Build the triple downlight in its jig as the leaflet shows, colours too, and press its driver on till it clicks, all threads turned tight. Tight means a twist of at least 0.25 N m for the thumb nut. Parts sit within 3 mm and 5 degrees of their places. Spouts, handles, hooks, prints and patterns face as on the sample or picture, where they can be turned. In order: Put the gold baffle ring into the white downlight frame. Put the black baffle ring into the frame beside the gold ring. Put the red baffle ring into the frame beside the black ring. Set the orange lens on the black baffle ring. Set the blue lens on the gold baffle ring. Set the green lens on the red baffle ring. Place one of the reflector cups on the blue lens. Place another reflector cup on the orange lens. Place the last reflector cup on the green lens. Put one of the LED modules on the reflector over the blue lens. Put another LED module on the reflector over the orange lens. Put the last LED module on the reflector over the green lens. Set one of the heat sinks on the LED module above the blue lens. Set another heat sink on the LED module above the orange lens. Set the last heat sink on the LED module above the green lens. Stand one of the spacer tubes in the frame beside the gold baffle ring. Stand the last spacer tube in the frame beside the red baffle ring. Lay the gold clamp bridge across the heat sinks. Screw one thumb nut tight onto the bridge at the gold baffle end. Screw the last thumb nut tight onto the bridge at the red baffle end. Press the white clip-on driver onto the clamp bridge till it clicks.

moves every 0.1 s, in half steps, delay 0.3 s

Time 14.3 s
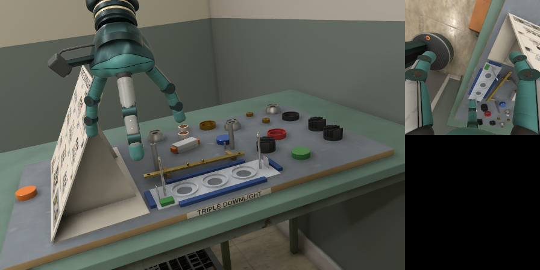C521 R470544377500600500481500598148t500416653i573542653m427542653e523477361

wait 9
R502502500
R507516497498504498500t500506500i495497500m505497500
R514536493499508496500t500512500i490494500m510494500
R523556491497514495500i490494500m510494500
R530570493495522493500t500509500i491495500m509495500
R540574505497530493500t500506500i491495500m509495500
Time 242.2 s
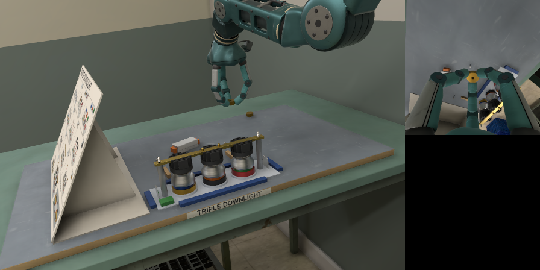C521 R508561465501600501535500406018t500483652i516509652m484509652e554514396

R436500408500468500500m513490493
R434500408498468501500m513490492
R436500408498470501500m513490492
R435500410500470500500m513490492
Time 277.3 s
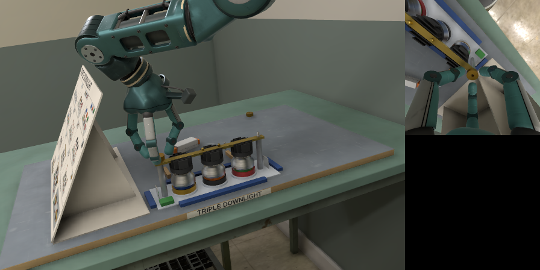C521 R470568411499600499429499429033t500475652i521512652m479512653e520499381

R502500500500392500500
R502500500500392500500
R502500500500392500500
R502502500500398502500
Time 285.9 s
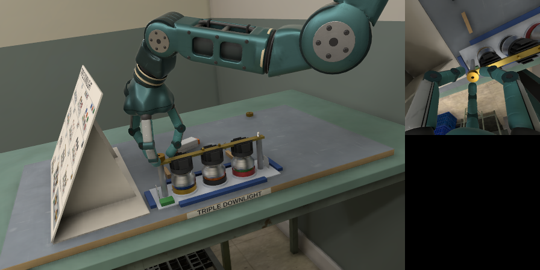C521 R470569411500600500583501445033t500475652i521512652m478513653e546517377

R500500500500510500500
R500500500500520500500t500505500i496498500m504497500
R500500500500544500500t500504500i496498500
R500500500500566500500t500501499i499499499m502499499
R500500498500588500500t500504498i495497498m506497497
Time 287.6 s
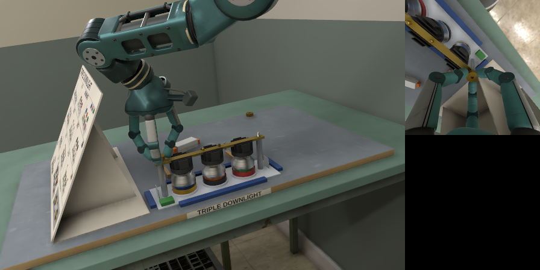C521 R470569411499600500408499460020t500481652i516509652m484509652e514491386

R500498500500608502500
R500498500498596500500
R500498500498582500500
R500498500498560500500i495496498
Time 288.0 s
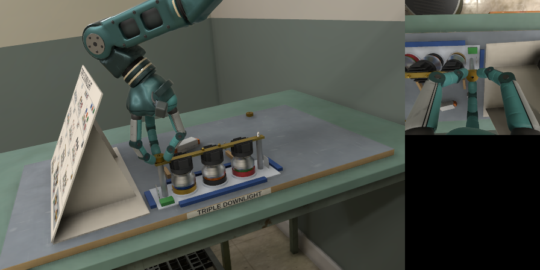C521 R470569411496600502407495537020t500481652i516509652m484509652e513486393

R502500500498540500500
R500500500498520500500
R500498500500508500500i495496497m505497498
hold
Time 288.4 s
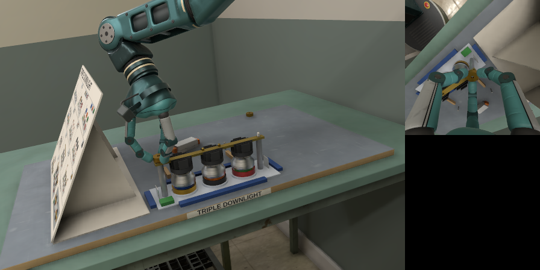C521 R470569411498600503438497579020t500481652i516509652m484509652e516489396

R502500500500500500500
hold
Ri495496497m505496498
Rt500504498i496497498m504497498
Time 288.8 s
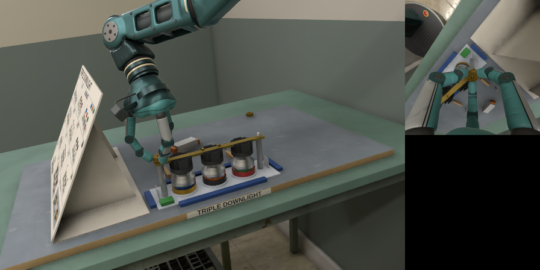C521 R470569411498600502443497582020t500482652i516509652m484509652e517489396

Rt500501499i499499499m501499499
R500498500500496500500t500499500i501500500m499500500
R500498500500488500500t500499500i501501500m499501500
R500498500502476500500t500498500i501501500m498501500
R500498500502454500500t500497500i502501500m498501500
R500498500501432502500t500496500i503502500m496502500
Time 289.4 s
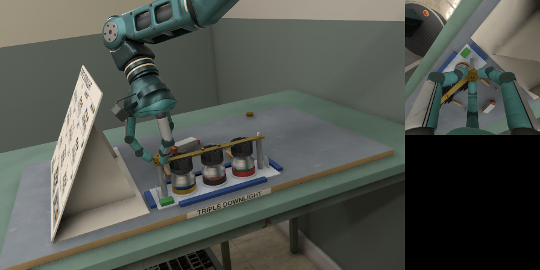C521 R470569411499600502442497581022t500481652i517510652m484509652e516488396

R498498500500412502500
R500500500500400500500m497502500
R498498500501392496500t500499500i502501500
R500500498501392494500t500499500
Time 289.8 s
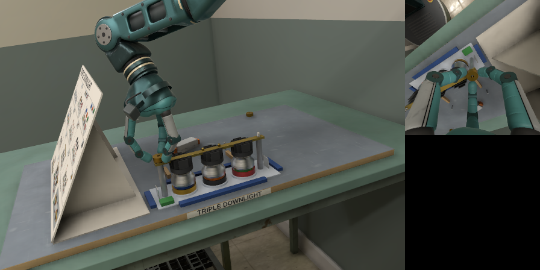C521 R470569411496600502416495554028t500477652i519511652m481511652e513485394

R500500498501390494500
R502502499501392494500
R500500498503392497500
R502500499502392499500
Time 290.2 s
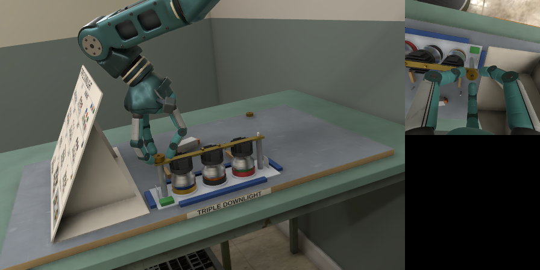C521 R470569411498600500402498480032t500475652i521512652m479512652e514490386

R504500499502392500500
R502500499500392500500
R502500499500390500500
R502500500500390500500
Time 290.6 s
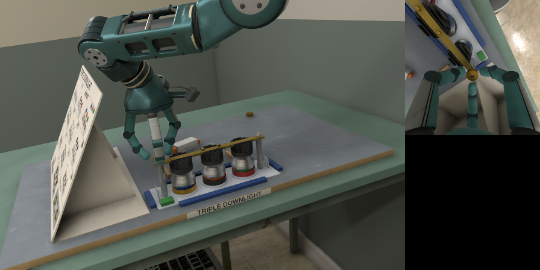C521 R470569411500600500445500417033t500475652i521512652m479512652e525504379

R502500500500390500500
R500500502502394500500
R501502502501404502500
R501502502500420502500
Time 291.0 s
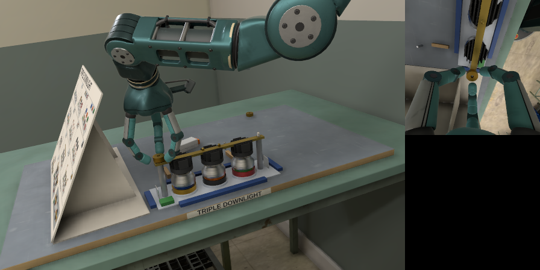C521 R470569411500600500520500402033t500475652i522512652m479512652e539513376

R500502502500440500500
R500500502500460500500
R502502500500478500500
hold
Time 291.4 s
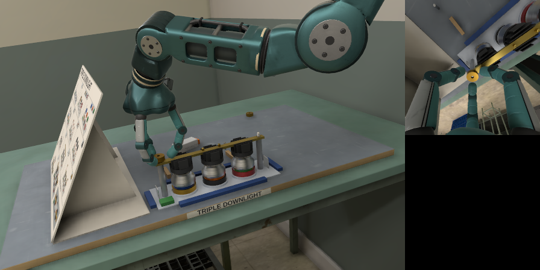C521 R470569411500600500575500434033t500475652i522512652m479512652e545516377

hold
hold
R500500500500502500500t500505500i497498500m504498500
R500500500500504500500
